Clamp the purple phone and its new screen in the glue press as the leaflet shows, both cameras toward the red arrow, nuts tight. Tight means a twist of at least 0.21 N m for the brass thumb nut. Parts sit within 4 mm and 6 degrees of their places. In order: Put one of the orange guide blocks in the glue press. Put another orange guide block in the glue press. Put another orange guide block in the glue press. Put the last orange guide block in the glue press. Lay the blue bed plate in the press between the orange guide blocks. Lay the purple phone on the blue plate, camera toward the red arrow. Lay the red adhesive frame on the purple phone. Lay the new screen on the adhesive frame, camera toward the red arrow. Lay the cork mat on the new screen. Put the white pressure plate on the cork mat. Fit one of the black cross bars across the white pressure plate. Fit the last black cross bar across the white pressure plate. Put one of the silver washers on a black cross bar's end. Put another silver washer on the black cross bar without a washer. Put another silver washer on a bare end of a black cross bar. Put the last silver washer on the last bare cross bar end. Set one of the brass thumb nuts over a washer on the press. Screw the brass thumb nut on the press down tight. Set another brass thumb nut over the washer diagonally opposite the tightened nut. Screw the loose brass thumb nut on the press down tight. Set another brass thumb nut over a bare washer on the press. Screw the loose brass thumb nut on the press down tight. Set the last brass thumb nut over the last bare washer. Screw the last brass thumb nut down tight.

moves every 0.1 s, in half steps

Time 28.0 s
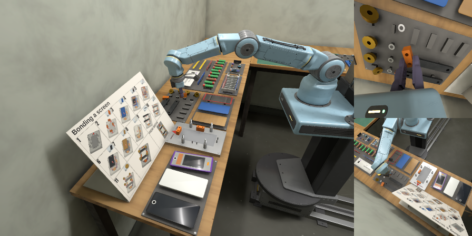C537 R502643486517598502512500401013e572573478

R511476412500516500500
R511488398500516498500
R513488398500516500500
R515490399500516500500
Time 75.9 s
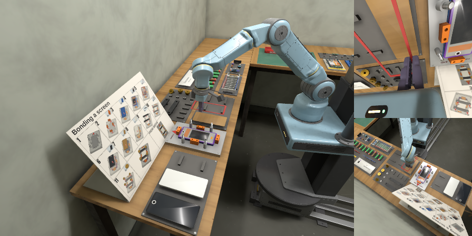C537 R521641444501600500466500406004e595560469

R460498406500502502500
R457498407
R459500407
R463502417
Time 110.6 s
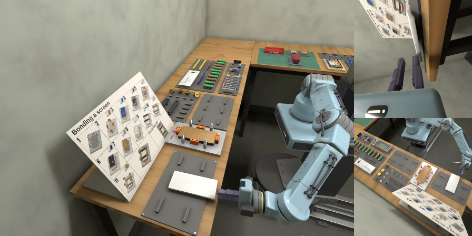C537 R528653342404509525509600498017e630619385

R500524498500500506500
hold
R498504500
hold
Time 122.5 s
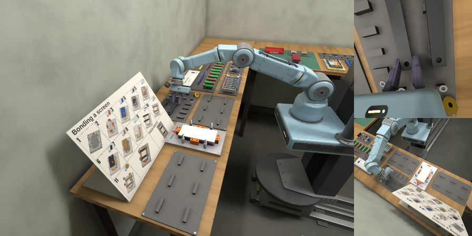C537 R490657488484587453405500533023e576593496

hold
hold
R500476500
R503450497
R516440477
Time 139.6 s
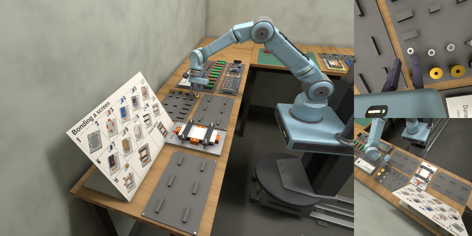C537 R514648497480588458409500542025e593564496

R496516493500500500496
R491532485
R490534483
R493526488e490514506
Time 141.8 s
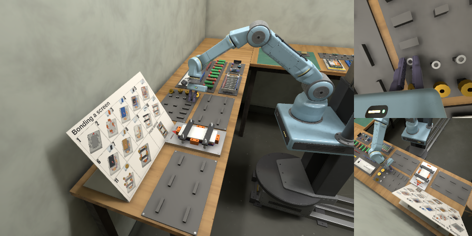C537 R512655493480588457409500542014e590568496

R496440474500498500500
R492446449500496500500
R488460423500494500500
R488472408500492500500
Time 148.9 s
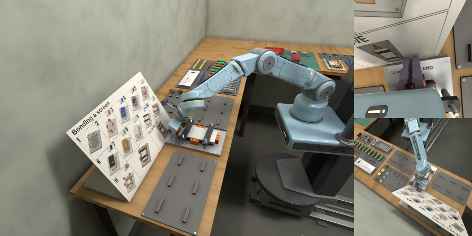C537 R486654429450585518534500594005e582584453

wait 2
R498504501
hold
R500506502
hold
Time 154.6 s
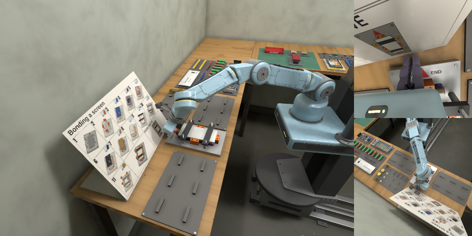C537 R482656427458589515534500594005e578595451

R498504500
R498504500
hold
R500502502
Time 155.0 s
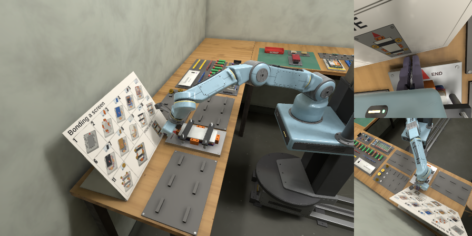C537 R482656427458589515534500594005e578596451

R498502501
R496504501
R496504501
hold
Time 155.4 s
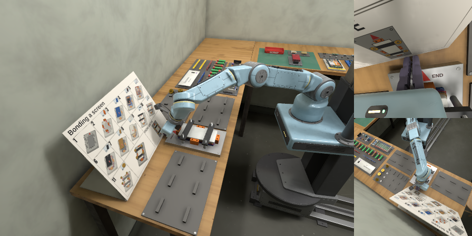C537 R481657427458590515534500594005e577598450

hold
hold
R504502499499500498500
R507502498
R506502500
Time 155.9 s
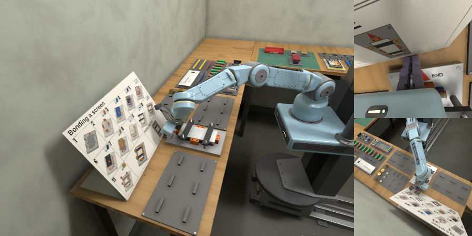C537 R482658427459590515534500594005e577597451

R502504499
R500506500
R500506500
hold
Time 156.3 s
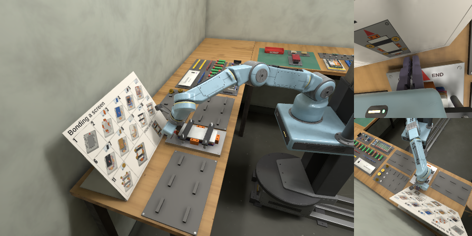C537 R482658427459590515534500594005e577597451

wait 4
R498504501
R496504501
R493504502
R493504502
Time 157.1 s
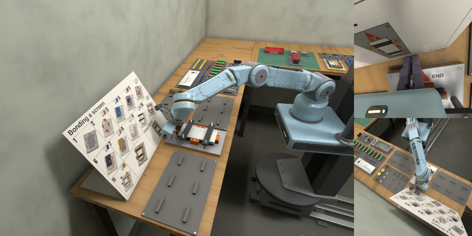C537 R482658427459590515534500594005e577598451

R493502502
hold
hold
hold
R500498500
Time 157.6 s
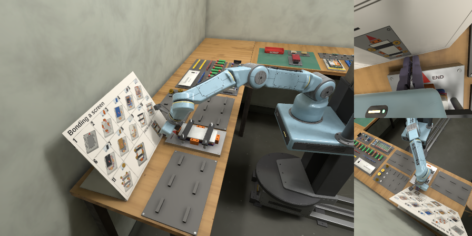C537 R481658427459590515534500594005e577599451

R500494500500500500519
R500490500
R502488500
R504488501502498500500
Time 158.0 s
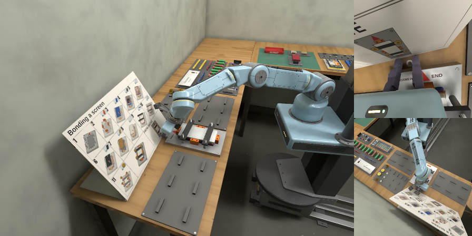C537 R481657427459590515534500594023e577598451

R504490501
R502494499500500500500
hold
R500500500
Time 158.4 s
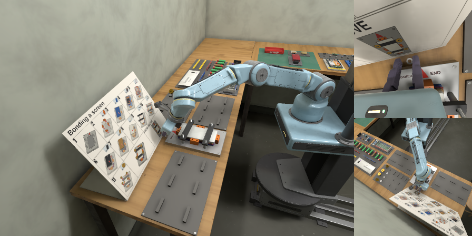C537 R482655427459590515534500594024e578596451

hold
hold
R503512497499500496497
R505522495498500493500
R503520497
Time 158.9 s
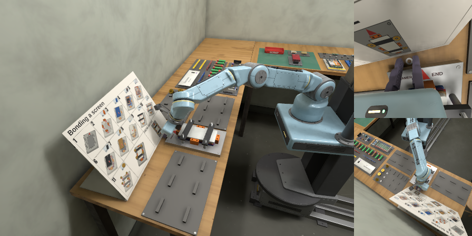C537 R482658427462591514534500594021e577598451

R500510500
R499506498
hold
R499504498
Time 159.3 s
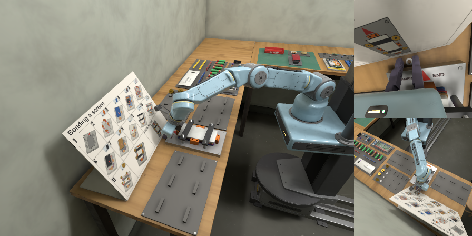C537 R482659426461591514534500594021e577599450

R499504498500500500491
hold
hold
hold
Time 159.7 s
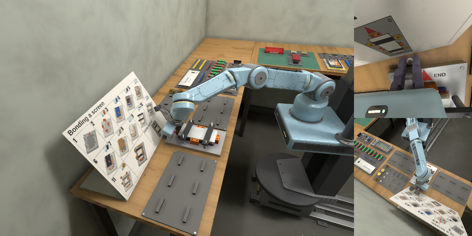C537 R482659426461591514534500594014e577600450

hold
R500504502500500498497
hold
hold
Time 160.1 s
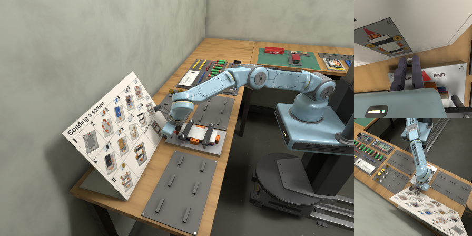C537 R482659426462591513534500594014e577600450

R500484502
R502462500
R510438494
R520432484
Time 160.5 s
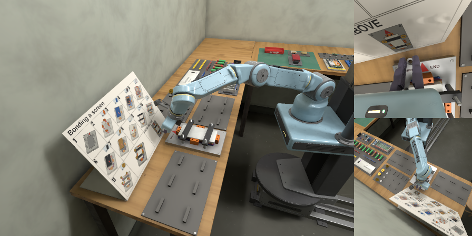C537 R483649425462591514534500594014e578597450

R536436470
R551446459
R561460453
R561478451
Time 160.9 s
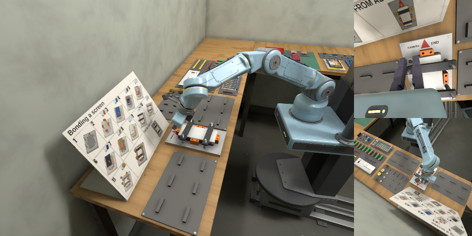C537 R495639416462591514534500594014e585582448

R554500456500502500500
R542514465
R523514481500500500500
R508508494
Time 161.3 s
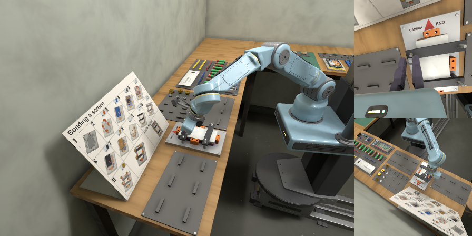C537 R502640410462591514534500594014e590576445

hold
hold
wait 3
R498502501
R493504504
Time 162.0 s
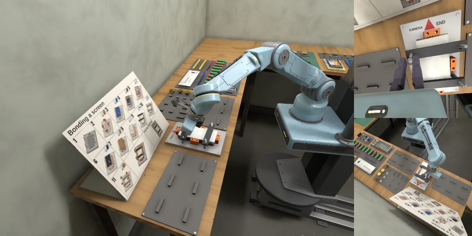C537 R502641410462591514534500594014e590576445

R490504506
R493502504
R495504503
R496508501
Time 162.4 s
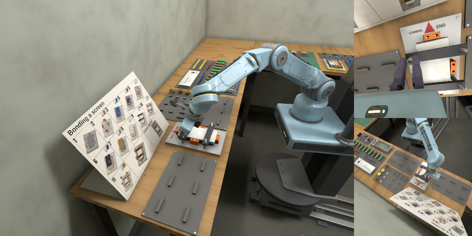C537 R501642411462591514534500594014e589577445

R498510501
R500510500
R500508500
R500510500
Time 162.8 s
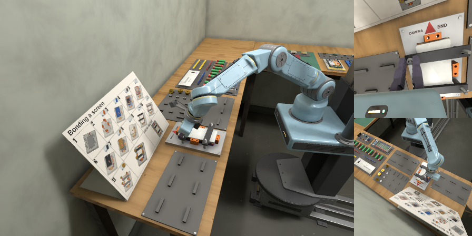C537 R500644411462591514534500594014e588578445

R500510500
R500510500
R500508500
hold
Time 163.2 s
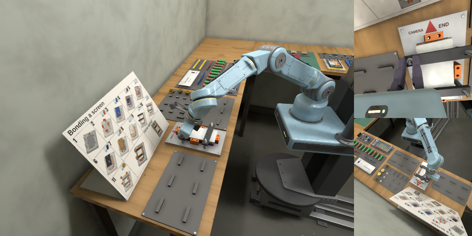C537 R500646411462591514534500594014e588579445

hold
hold
R500498500500500500508
hold
hold
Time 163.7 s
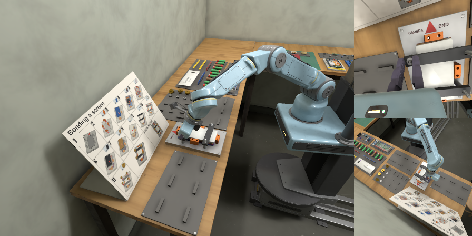C537 R500646411462591514534500594022e588579445

hold
hold
R501500502
R501484502
R501458502
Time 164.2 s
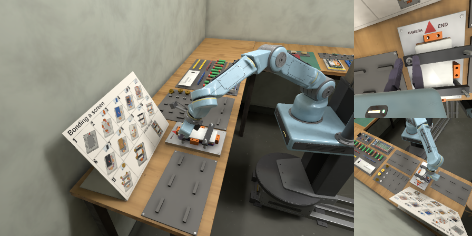C537 R500645411462591514534500594022e588578445

R503446513500500500503
R503452536500502500500
R505466565500504502500
R506484586500504502500
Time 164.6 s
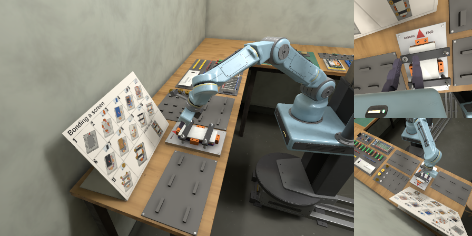C537 R501634419461591514535500594025e591571451

R507496597501506502500
R508502599502506500500
R511502597500506500500
R508504601500506502500
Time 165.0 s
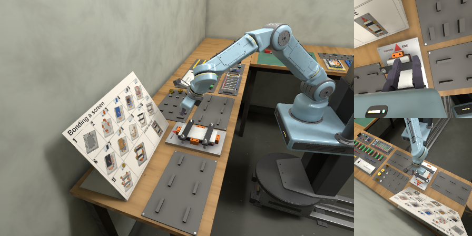C537 R503634440461591517539500592025e595562463

R508506599501506502500
R509510597501506502500
R509512597501506502500
R507514598
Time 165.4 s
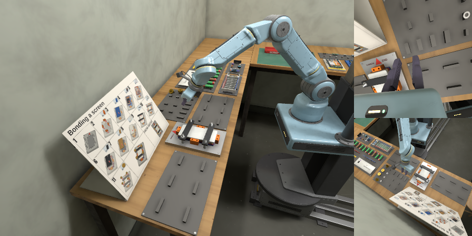C537 R505636463460589519543500590025e598557474

R507518597500504500500
R509520597502506500500
R509520597501506502500
R507522597501506502500
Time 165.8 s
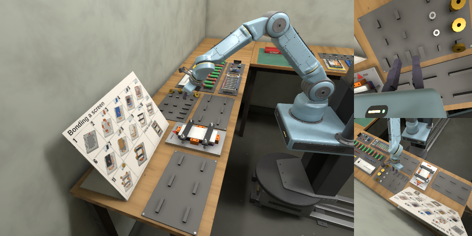C537 R506640481460589521546500589025e599556484

R508526593501506502500
R506530582
R504526559500504500500
R502516527
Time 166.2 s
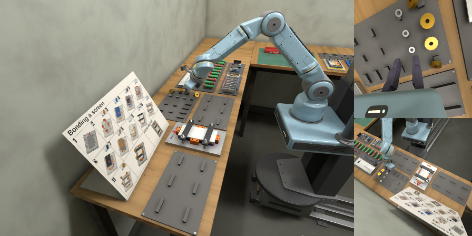C537 R508646502460588523550500587025e599557492

R500506502
R500502500
R500502500
hold
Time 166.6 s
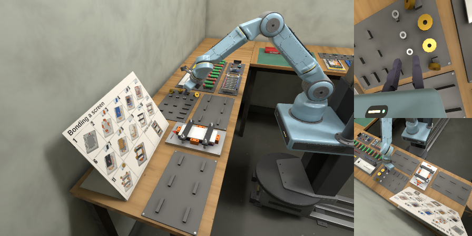C537 R508647502460588523550500586025e598558492

hold
hold
R491520504500500500496
R483538510
R483540512500498500500
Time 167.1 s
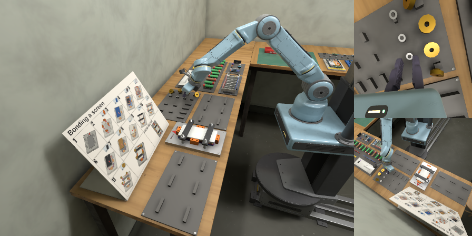C537 R506652503460589523550500587021e596561492

R488526507
R493514502
R496506499
R499498498
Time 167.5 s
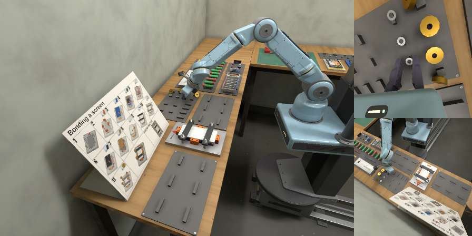C537 R504655504459588523550500587021e593563493

hold
hold
R500500500500500500490
hold
hold
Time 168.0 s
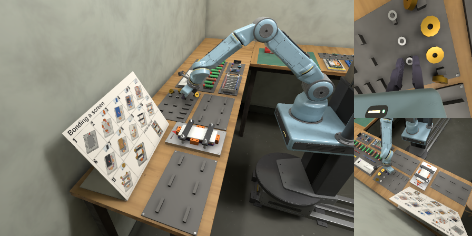C537 R504655504459588523549500587015e593563493

hold
hold
R500500500500500500495
R500500500500500500504
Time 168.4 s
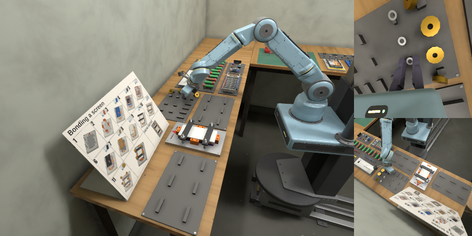C537 R504655504459588523549500587015e593563493

hold
hold
R500478500
R501454496
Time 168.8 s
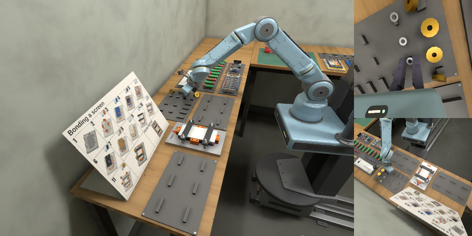C537 R504652504459588523550500587014e594563493

R505444479500498500500
R509450455500494500500
R516466428500490500500
R520482410500486500500
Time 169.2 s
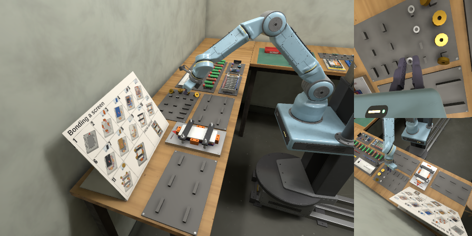C537 R507642492458588521544500590014e599557489

R520488402500484500500
R520490402500486500500
R521490400500486500500
R521490400500486500500
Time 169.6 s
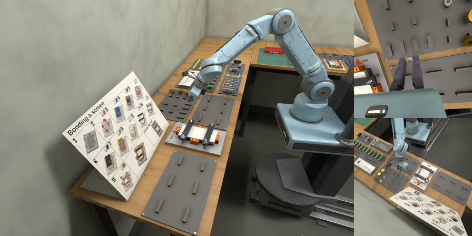C537 R511640469456588516534500594014e602553480

R520492402500486500500
R518492401500486500500
R520494402500484500500
R520496402500484500500
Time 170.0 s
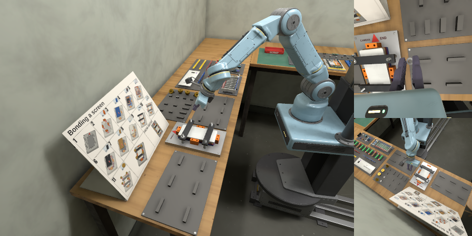C537 R516638448454588511523500597014e604551471

R521498400500486500500
R521498400500486500500
R521498400500484500500
R520500402500484500500
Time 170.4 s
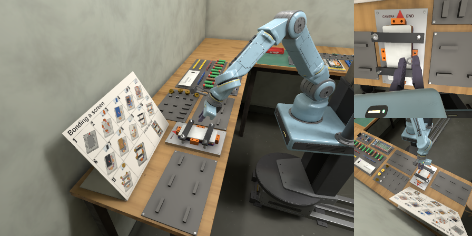C537 R520638426453588506511500599014e605552462

R521500400500486500500
R520500402500486500500
R518508412500486500500
R513516429498490500500
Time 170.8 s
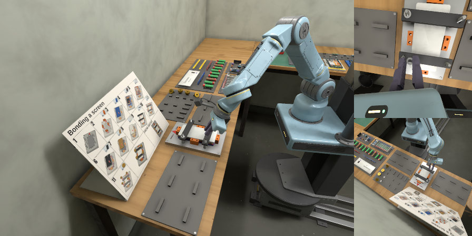C537 R524639405453588501501500600014e605555453

R508514459498494500500
R503510486
hold
hold
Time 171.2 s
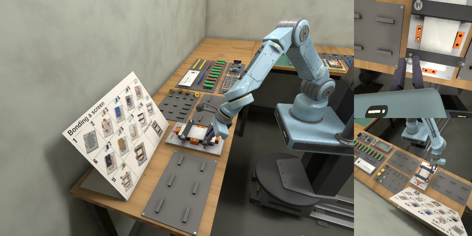C537 R525641402453588499500500600014e604557450

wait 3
R498500501
R494502500
R492504500
R491504502
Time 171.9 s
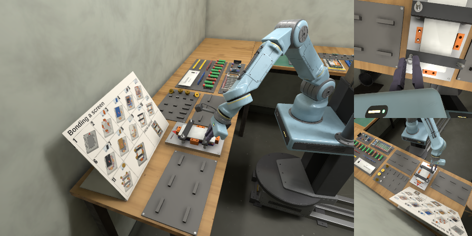C537 R524641402453588500500500600014e603558450

R491502502
R491502502
R494504500502500500500
R498508500
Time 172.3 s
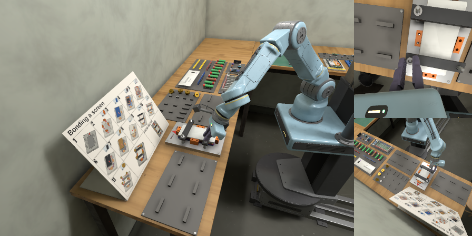C537 R522642402453588500500500600014e602559450

R500510498
R500510500
R500512500
R500512500
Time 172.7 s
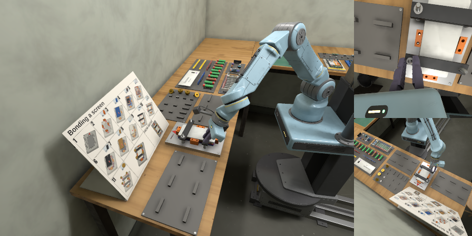C537 R522644402453588500500500600014e601560449

R500508500
hold
hold
hold
R500500500500500500510
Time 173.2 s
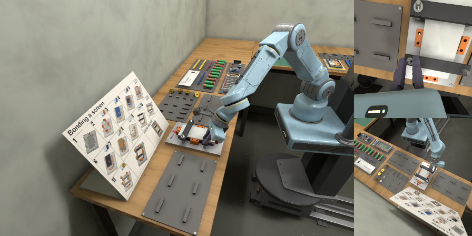C537 R522646402453588500500499600014e601560449

R500500500500500500507
hold
hold
R500500502
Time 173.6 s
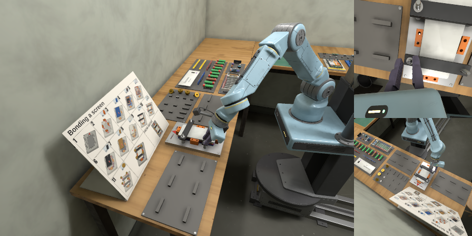C537 R522646402453588500500499600022e601560449

R499498504
R499484504
R500458500
R497446514500504500503
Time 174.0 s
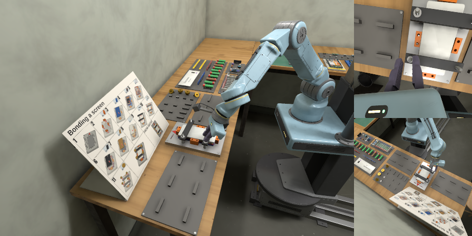C537 R522639403453588500500500600022e602559450

R493450537500508500500
R484468564500510500500
R479484585500514500500
R476498597500516500500
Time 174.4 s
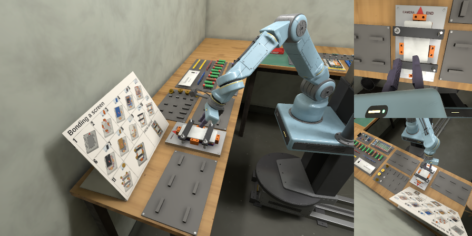C537 R518634418453588505509500600025e604554457

R477500599500518500500
R477500601500518500500
R475502599500516500500
R475504599500518500500
